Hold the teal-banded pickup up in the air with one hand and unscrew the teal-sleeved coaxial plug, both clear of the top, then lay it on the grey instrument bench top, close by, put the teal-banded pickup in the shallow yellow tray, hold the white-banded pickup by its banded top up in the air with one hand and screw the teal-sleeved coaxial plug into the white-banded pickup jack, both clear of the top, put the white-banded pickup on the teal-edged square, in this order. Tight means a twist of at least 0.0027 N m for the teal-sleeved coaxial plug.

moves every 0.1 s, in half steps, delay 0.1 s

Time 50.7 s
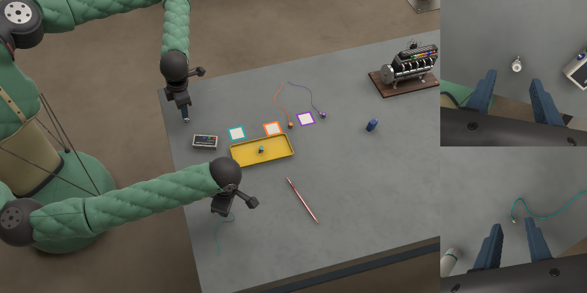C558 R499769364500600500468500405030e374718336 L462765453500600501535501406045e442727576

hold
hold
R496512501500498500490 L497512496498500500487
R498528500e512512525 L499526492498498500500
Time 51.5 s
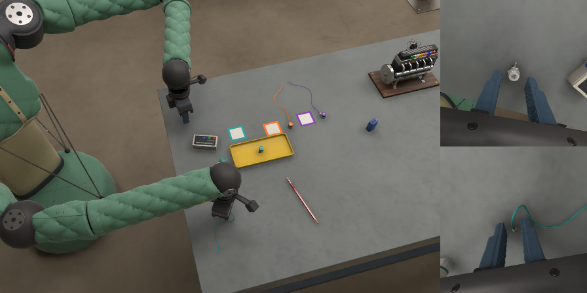C558 R499776364500600500471500404020e374721336 L462774452500600500535500406032e442729576

R496508501 L496508501
R496500501
hold
R496496499500500500480 L498496500500500500468
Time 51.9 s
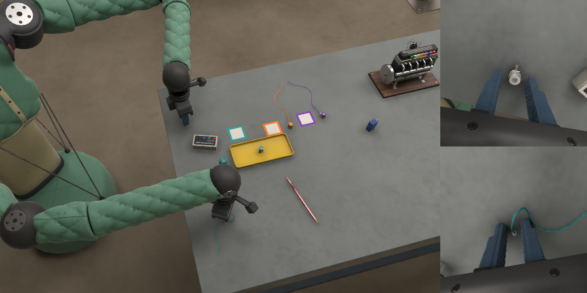C558 R499778364501600500471500404020e374723336 L462776452500600500535500406032e442730576

hold
hold
hold
hold
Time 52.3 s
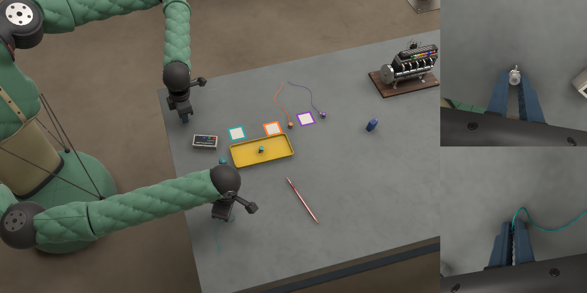C558 R499778364500600500471500404005e374723336 L462776452500600500535500406014e442730576

hold
hold
hold
hold
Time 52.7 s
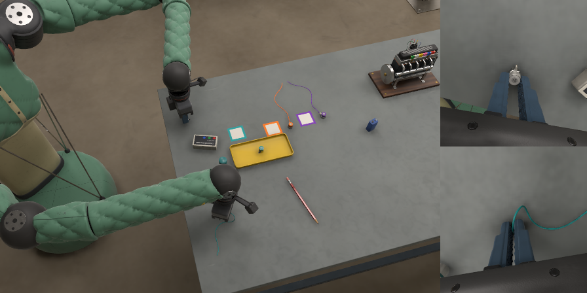C558 R499778364500600500471500404005e374723336 L462776452500600500535500406014e442730576

hold
hold
hold
R496484499 L498470498
